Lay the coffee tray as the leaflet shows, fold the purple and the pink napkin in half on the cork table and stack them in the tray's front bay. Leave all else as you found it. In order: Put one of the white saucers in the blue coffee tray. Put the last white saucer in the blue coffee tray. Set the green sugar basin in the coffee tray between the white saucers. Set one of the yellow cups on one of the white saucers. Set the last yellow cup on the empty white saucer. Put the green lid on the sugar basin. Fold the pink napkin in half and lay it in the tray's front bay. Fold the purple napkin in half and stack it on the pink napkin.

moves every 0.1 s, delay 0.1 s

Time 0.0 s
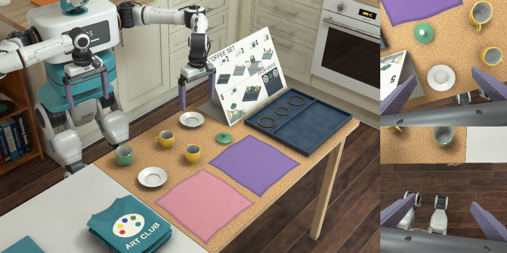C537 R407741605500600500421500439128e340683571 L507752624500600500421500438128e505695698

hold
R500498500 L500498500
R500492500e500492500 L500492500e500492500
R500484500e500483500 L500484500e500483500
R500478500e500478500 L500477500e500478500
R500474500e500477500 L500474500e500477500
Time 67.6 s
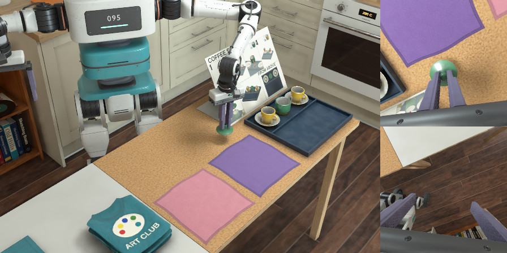C537 R353715569500600500404500473128e298671614 L535767609500600500411500454016e558681678

L528469495
L539483505
L544495518
L544501527
L542501531
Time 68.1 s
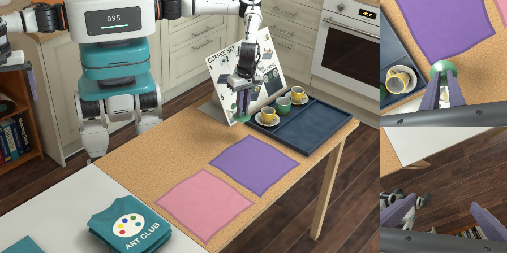C537 R353715569500600500404500473128e298672614 L553755613500600500411500454016e559677686

L540500533
L539500534
L538500535
L539500535
L539500534
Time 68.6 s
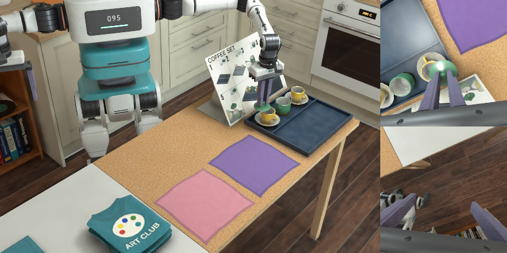C537 R353715569500600500404500473128e298672614 L575756632500600500411500454016e557677703

L538500535
L538500535
Re499500500 L536500533e496503512
L530500527
L522500519
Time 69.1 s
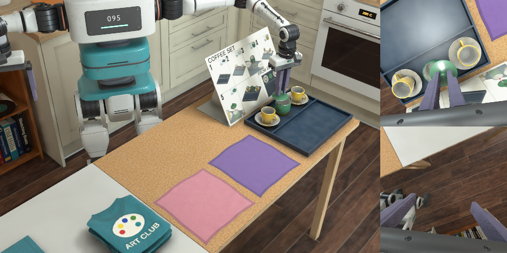C537 R353715569500600500404500473128e298672614 L595756651500600500411499454016e554677712

L511500511
hold
hold
hold
hold
hold
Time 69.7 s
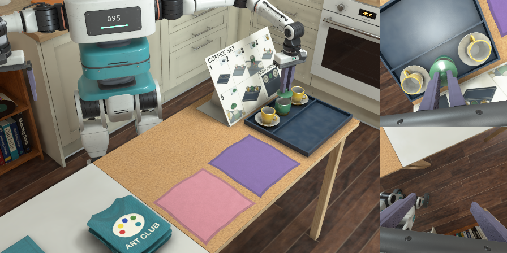C537 R353715569500600500404500473128e298672614 L599756655500600500411500454016e553677714

L500509499
L500518499
L500518500
L500513501
L500511501
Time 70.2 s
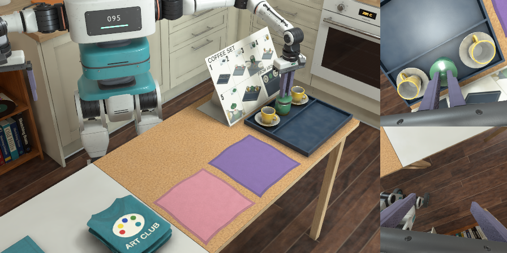C537 R353715569500600500404500473128e298672614 L599762655500600500411500454016e554677712

L500509500
L500506500
L500502500
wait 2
L500501500500500500516
hold
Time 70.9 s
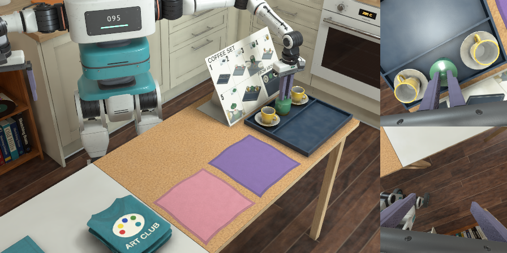C537 R353715569500600500404500473128e298672614 L599765655500600500411500454016e554677712

hold
hold
hold
hold
R505502496500503500500 L500485499
R510504492500506500500e505495492 L498471498
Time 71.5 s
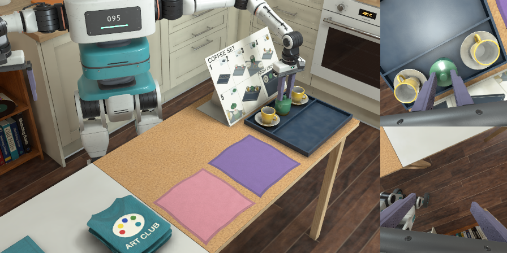C537 R353715569500600500404500473128e298672614 L599765655500600500411500454032e554677711

R514507489500508500500 L488465491500504500500
R518508486500511500500 L477468481500508500523
R520510484500512500500 L468481472501512500500
R521510483500512500460 L461494466501515501500
R522509483500513500460 L458499464500515501500
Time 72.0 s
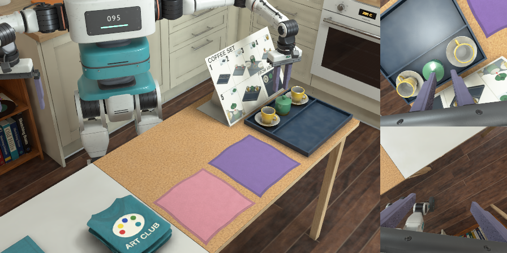C537 R361718563500600500401500490128e303670606 L590750647501600500407501464044e554676713

R522509483499513500460 L458500464500515501500
R521510484499513499500 L458500464500515500500
R521510483500512499460 L458501464500515500500
R521509483500512500460 L458501464500515501500
R522509483499513500471 L458500464500515501500
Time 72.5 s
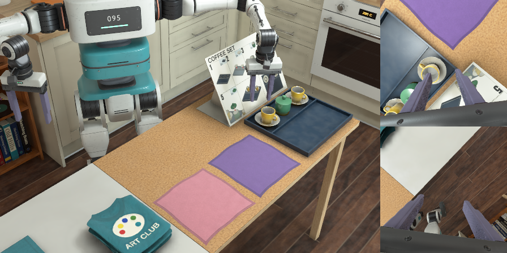C537 R373724554500600501401500514084e312669596 L567750627501600501400501493055e557677701

R521510484499513500500e509502492 L458500464499515501500e503497465
R520510484500512500500e519498486 L458500464499515501500e502494462
R521509483500512500500 L458499464500515500500e500496459
R522509483499513500500 L458500464500515500500
R521509484499513500500 L458500464499515501500
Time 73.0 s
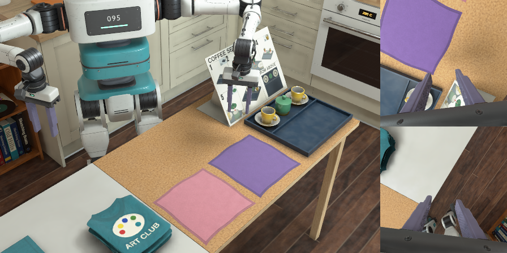C537 R385729545500600501407499538055e323669587 L544750607501600501402500522055e559676680

R521509484500513499500 L458500465499515501500
R522510483500512499500 L459500464500515500500
R521510483499512500500 L459500463500515500500
R521510483499513500500 L458500464500515500500e481500456
R521509484500513500500 L458500465499515501500e478499457
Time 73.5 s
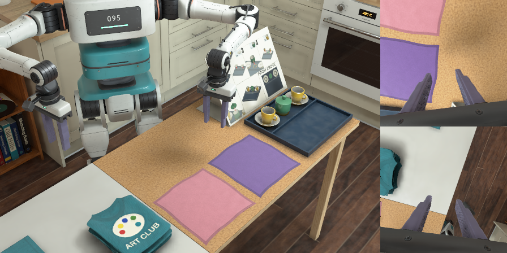C537 R397734536500600500419500559055e336670580 L521750587500600501413500549055e553676654

R521509484500512500500 L459500465499515501500e474499459
R521510483499512500500 L459501464499515500500e470500460
R522511483499513500500 L458500464499515500500e466501460
R522511483499513500500 L458499464499515500500e463501462
R521512484499512499500 L458500464499515500500
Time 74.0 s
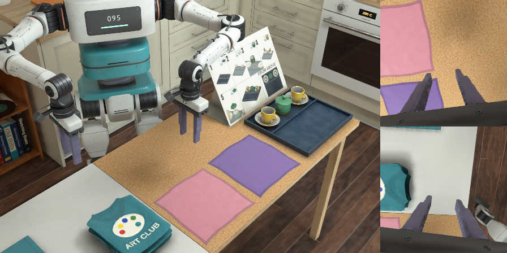C537 R409740527500600501436499577055e352673575 L498750567500600501430500572055e537676631

R518514486499512499500 L459501465499515500500
R513515489499512500500 L459500465499515500500
R509515492500511500500 L460499465499514500500
R505513496500509500500 L467500471499512500500
R502509498499506500500 L476500478499509500500
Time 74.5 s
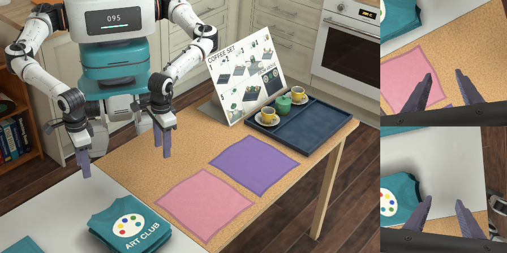C537 R417748520500600501456500590055e366677574 L476750547500600501453499588055e511678613

R501504499499503500500 L488500488
R500501500 L497500496499501500500
hold
hold
B501500501
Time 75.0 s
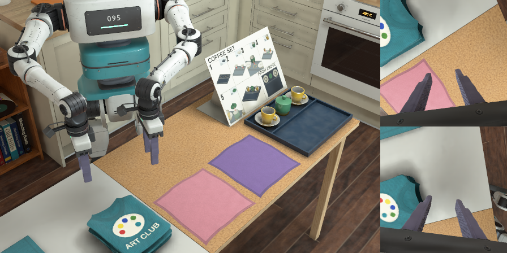C537 R418750520500600500461500592055e367678574 L469750541500600500461500592055e500679610

B505500509
B513500523
L502501500 B521501539
R503501499 B529501552
L502501500 B534502562
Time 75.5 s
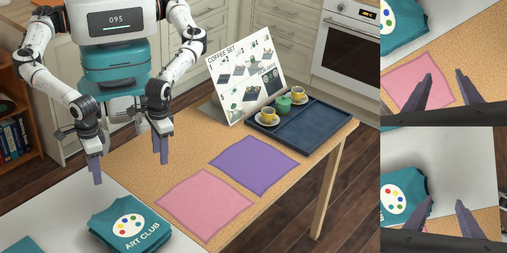C537 R430750515500600500455500589055e375678566 L480750540500600500455500589055e506679610

L501500500 B537502567
B537502568
B534502564
B530502555
B523501543
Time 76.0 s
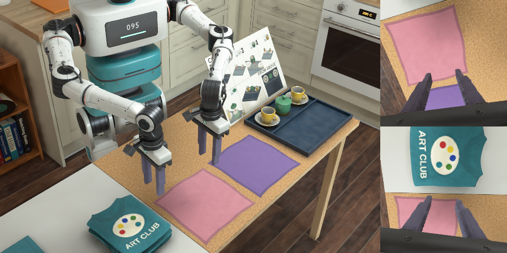C537 R479750505500600500434500576055e413678541 L521750541500600500434500575055e529679616

B515501528
R498500500 L498499500 B506500512
R497499500 L497499499
L498499499
hold
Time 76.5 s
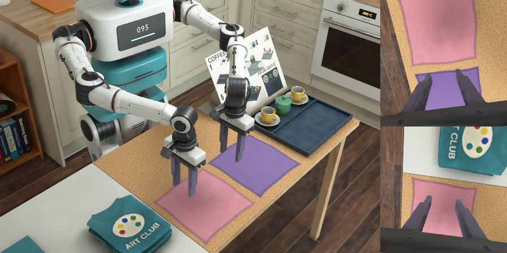C537 R497750504500600500428500569055e428678534 L535750544500600500428500569055e536679619

hold
hold
R500500500
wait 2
R500502500 L500502500
R500508500e500508500 L500508500e500508500
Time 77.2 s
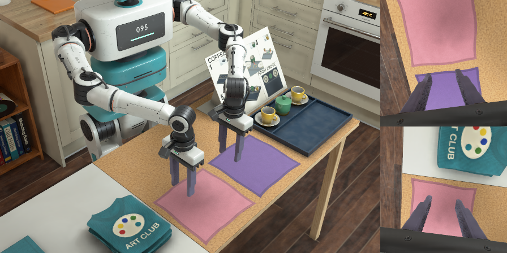C537 R496750504500600500428500569055e427678534 L535750544500600500428500569055e536679619

R500514500e500515500 L500514500e500515500
R500516500e500516500 L500516500e501516501
R500510499e500511500 L500511500e500510499
L500504500e500505501
hold
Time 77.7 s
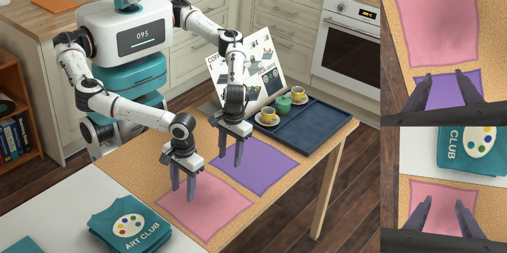C537 R496756504500600500428500569055e427684534 L535757544500600500428500569055e536685619

hold
hold
hold
R499513500 L499512500
R498526500 L499525499
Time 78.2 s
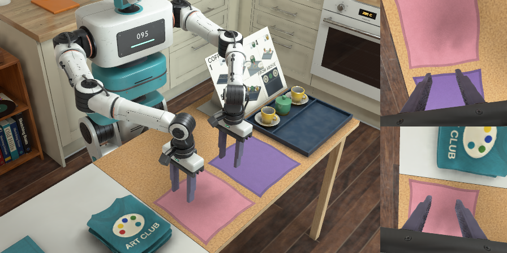C537 R496757504500600500428500569055e427684534 L535757544500600500428500569055e536685619

R498538500 L499538498500501500500
R498543499500501500500 L499544498
R498542499 L498542499
R499535500 L499534499
R499524500 L499524499
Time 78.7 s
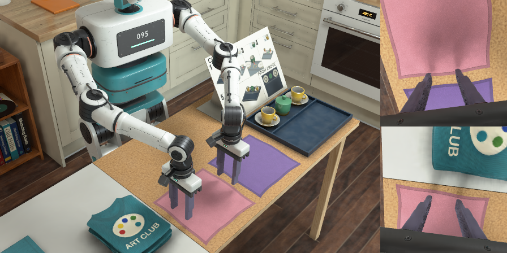C537 R495776503500600500428500570055e429694535 L534776544500600500428500570055e532696617

R500515500 L500515499
R500512500 L500511500
R500511500 L500511500
R500506499
hold
